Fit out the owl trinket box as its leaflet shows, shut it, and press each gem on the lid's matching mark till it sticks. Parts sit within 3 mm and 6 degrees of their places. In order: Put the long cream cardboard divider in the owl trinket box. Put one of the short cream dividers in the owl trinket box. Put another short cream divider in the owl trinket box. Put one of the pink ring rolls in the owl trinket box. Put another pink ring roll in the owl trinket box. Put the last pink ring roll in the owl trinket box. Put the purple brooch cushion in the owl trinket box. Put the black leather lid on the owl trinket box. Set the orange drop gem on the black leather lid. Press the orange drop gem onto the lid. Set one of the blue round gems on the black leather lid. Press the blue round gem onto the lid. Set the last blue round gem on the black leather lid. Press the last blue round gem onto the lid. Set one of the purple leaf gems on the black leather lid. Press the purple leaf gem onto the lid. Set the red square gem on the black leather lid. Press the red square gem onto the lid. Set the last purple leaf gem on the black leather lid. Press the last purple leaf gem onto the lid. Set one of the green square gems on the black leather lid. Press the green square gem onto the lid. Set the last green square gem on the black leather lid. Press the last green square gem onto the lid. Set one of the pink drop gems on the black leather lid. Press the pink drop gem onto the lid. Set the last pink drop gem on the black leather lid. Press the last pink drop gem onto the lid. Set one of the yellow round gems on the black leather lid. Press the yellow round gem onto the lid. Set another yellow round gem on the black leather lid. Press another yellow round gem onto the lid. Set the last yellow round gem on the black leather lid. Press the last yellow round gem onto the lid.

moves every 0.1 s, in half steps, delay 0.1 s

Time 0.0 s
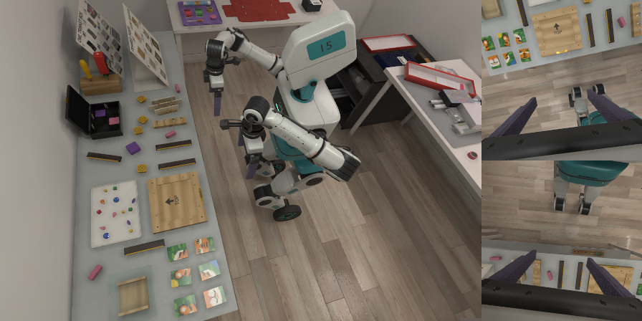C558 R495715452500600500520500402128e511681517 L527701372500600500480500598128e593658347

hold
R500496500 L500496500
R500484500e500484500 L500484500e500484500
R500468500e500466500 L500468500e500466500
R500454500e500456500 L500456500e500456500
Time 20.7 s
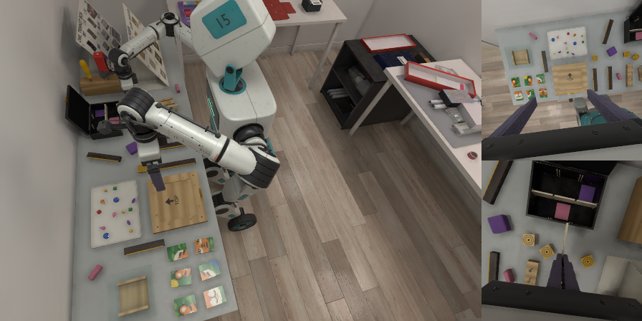C558 R393758480502600500468500595003e438686539 L458676346500600500472500596128e526634327

R408502429499504503500e452496402
R413502433499506504500
R427508443
R453520465
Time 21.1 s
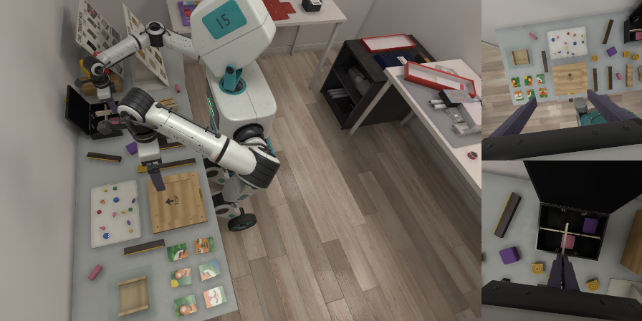C558 R373758465502600500472501596003e426686517 L458676346500600500472500596128e526634327

R479530486499502503500
R493522498
hold
hold
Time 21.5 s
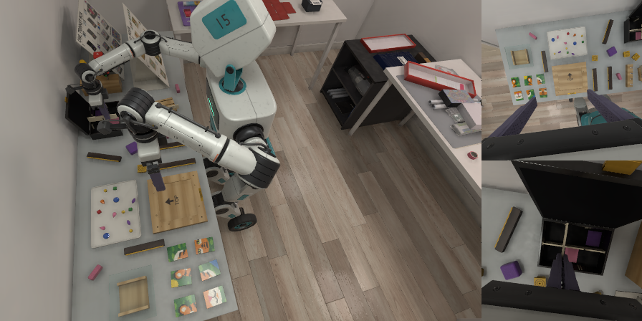C558 R367762460500600499473501596003e424689508 L458676346500600500472500596128e526634327

hold
R501508502503500495500
R503512501505500490500
R504512501504500492500
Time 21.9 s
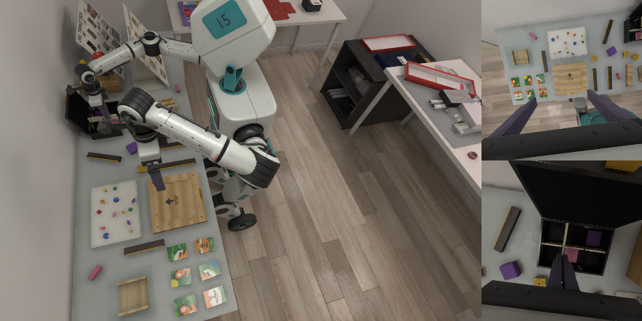C558 R367763460503600500473500596003e423689508 L458676346500600500472500596128e526634327

R502510499
R500508500
R498506501
R496504499
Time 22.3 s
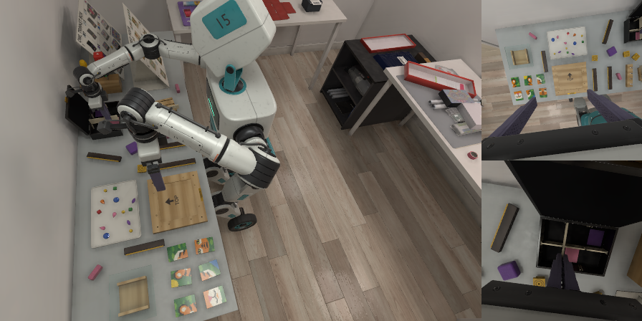C558 R367765460505600502473500596003e423690505 L458676346500600500472500596128e526634327

R495502497
R497502497499500503500
R497504499497500505500
R498506501496500508500
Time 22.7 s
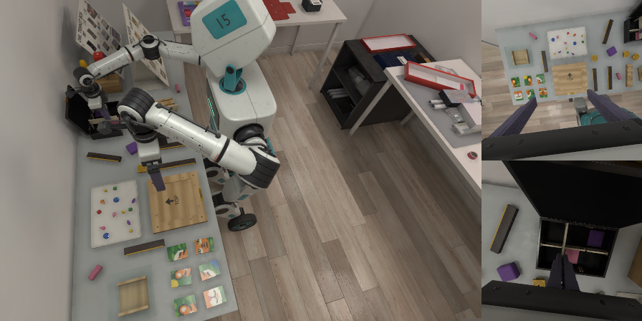C558 R367765460504600501474500596003e423691504 L458676346500600500472500596128e526634327

R500506500498500507500
hold
hold
hold
R498504501
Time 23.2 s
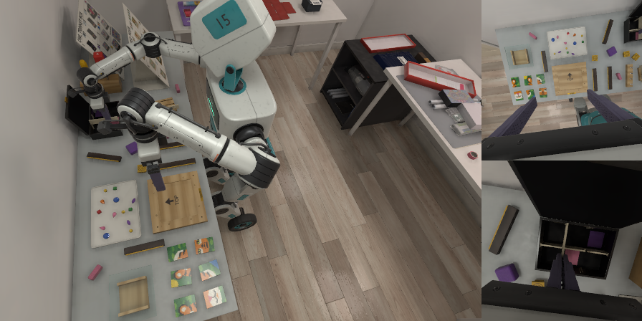C558 R367766460501600500473500596003e423691508 L458676346500600500472500596128e526634327

R498506501499500503500
R498510501
R498512501
R498512501
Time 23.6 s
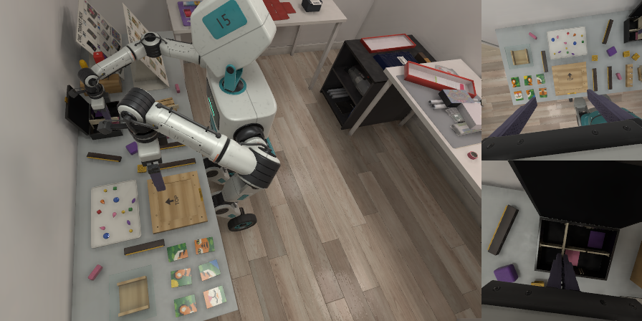C558 R367768460499600499473500596003e424691509 L458676346500600500472500596128e526634327

R500512500
R500512500
R500512500
R500510500
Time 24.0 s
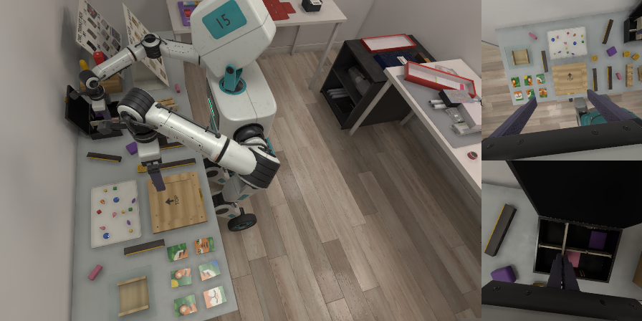C558 R367770460499600500473500596003e424692509 L458676346500600500472500596128e526634327

R500510500
R500512500
R500512500
R498510501
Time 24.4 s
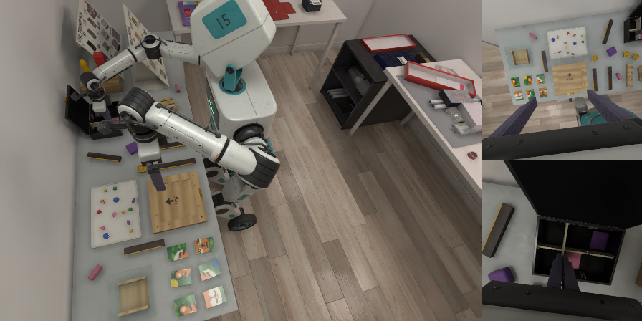C558 R367772460499600500473500596003e424693508 L458676346500600500472500596128e526634327

R498510501
R500510500
R500512500
R500508500
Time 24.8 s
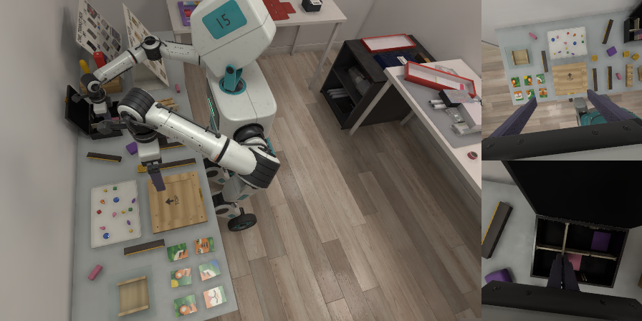C558 R367774460500600500473500596003e424694508 L458676346500600500472500596128e526634327

hold
hold
R500504500500500500519
hold
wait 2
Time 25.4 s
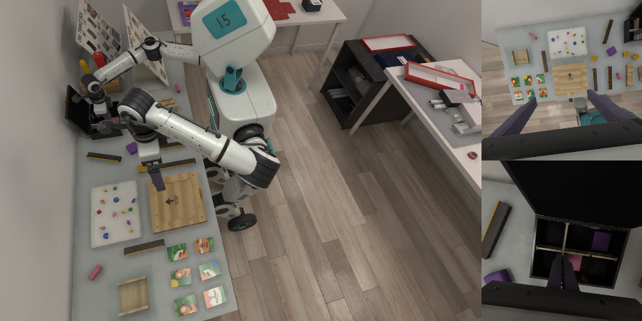C558 R367775460500600500473500596008e423695508 L458676346500600500472500596128e526634327

R500494500
R500474500
R503452501
R525438513500498500500
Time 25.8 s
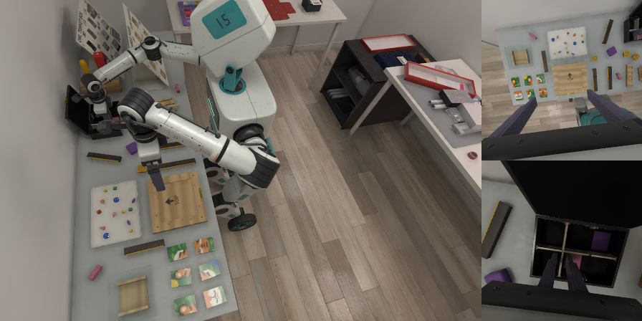C558 R367773460500600500473500596022e423694508 L458676346500600500472500596128e526634327

R553436527498496501500
R583460543497496499500
R604486551497494497500
R614500554497494497500e554496604
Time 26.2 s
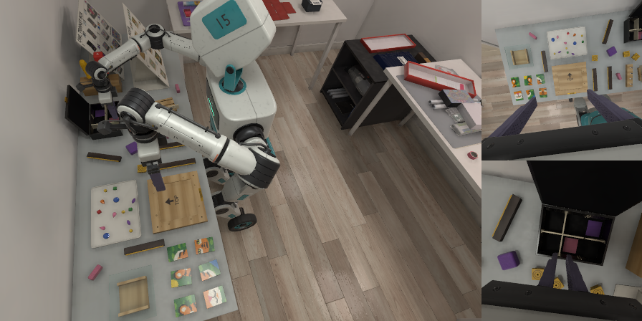C558 R377761465499600498471501596022e428688522 L458676346500600500472500596128e526634327

R616502555497494497500e560494594
R616502555498494494500
R614502556498494494500
R614502556496492495500
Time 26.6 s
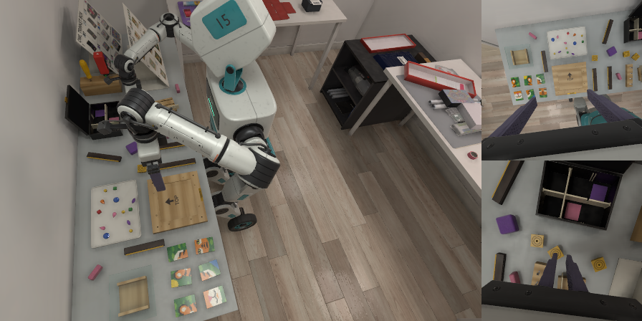C558 R402761477499600496467503594022e441687544 L458676346500600500472500596128e526634327

R614502556497492497500
R609500551499494496500
R594502543498496494500
R564514530499496496500
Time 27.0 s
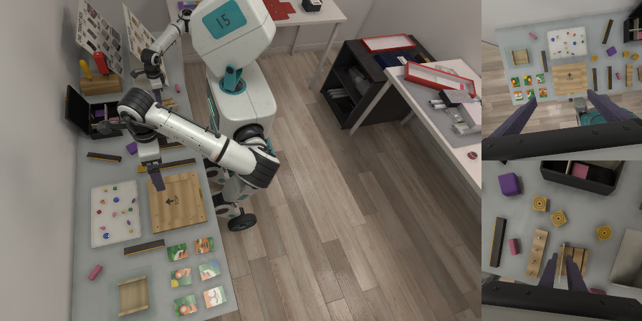C558 R426761489500600494462506592022e460690560 L458676346500600500472500596128e526634327

R535522516
R515516508
hold
hold
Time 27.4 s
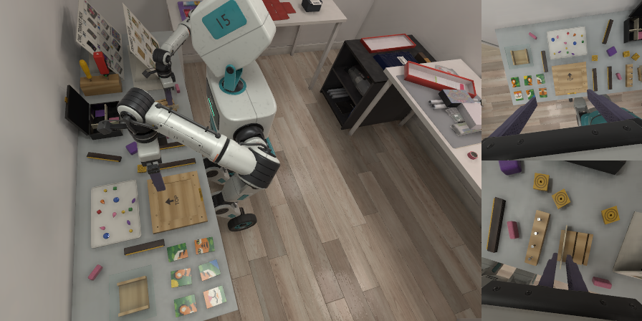C558 R436764493502600493460507592022e469692564 L458676346500600500472500596128e526634327

hold
R500524500
R501548502
R503552501499500498500
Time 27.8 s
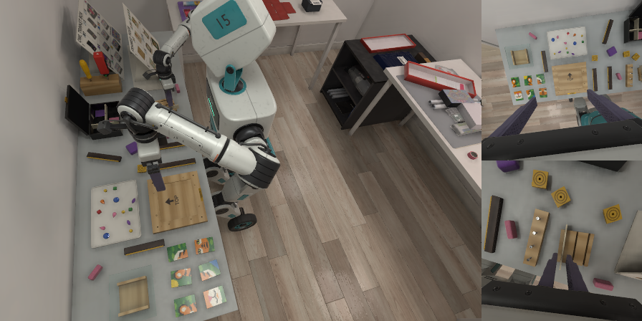C558 R436768493502600494460507592022e468692564 L458676346500600500472500596128e526634327

R502544499
R500526500
hold
hold
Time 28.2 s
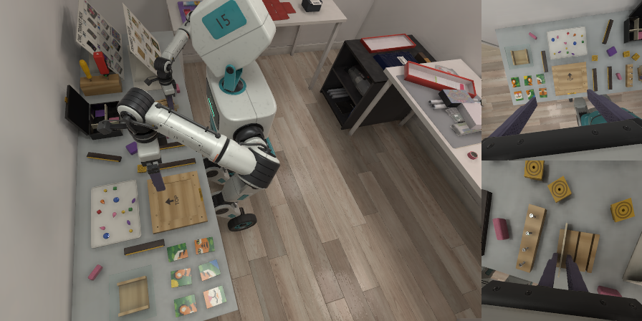C558 R436776493503600493460507592022e467693564 L458676346500600500472500596128e526634327

R500500500500500500478
hold
hold
hold
R500496500
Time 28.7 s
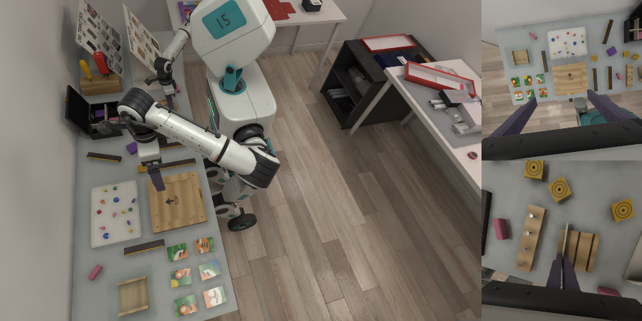C558 R436776493503600493460507592003e467693564 L458676346500600500472500596128e526634327

R500474500
R496450499
R479428494
R456420489502502499500
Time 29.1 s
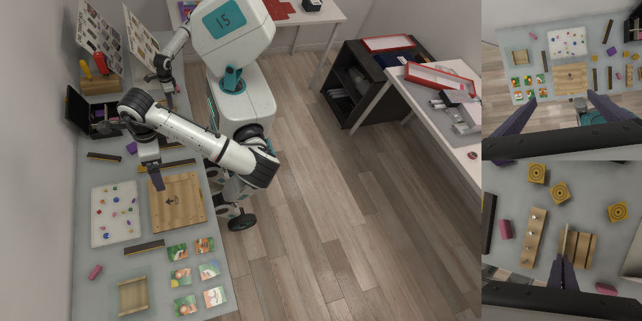C558 R436770493503600493461507592003e468693564 L458676346500600500472500596128e526634327

R420446479504504499500e436478464
R390478470504506501500e416476449
R374496469503508503500e415480439
R373500469503508503500
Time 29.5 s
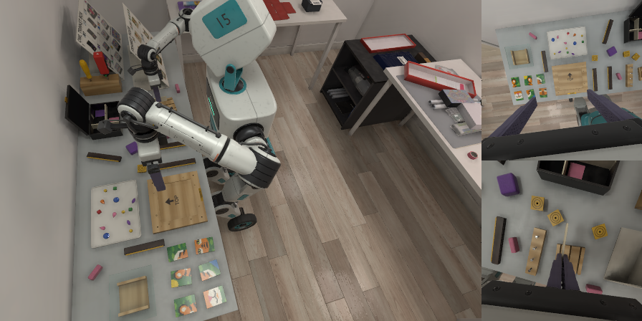C558 R419758489503600495463506593003e455689557 L458676346500600500472500596128e526634327

R374500469503506503500
R374502469504506505500
R373502469504506505500
R374502469504508505500
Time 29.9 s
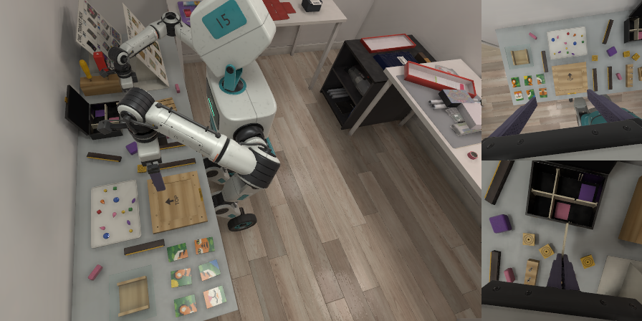C558 R392758482503600497468503595003e439687541 L458676346500600500472500596128e526634327

R381502471504508505500
R395506475504506505500
R432520484
R465530495
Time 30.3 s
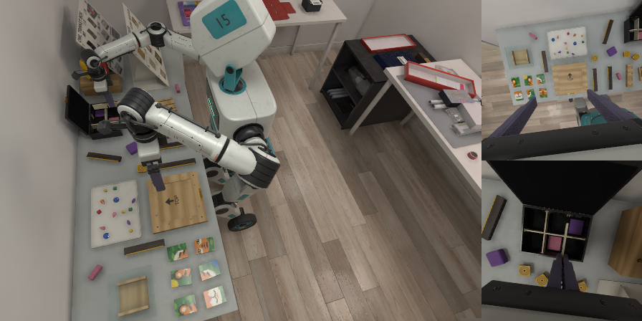C558 R367758476502600499473501596003e427688520 L458676346500600500472500596128e526634327

R486524502
hold
R500502500
hold
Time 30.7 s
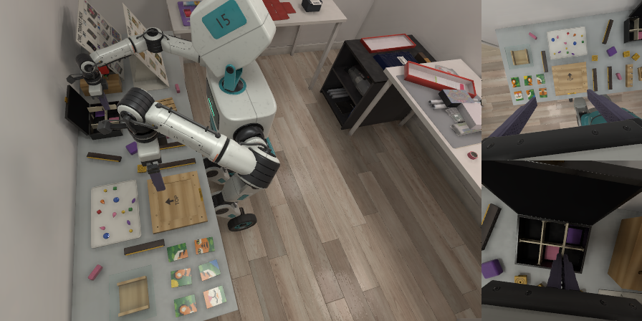C558 R362762475500600500473500596003e425690515 L458676346500600500472500596128e526634327

hold
R503506501503500495500
R505510503503500491500
R504512501501500491500
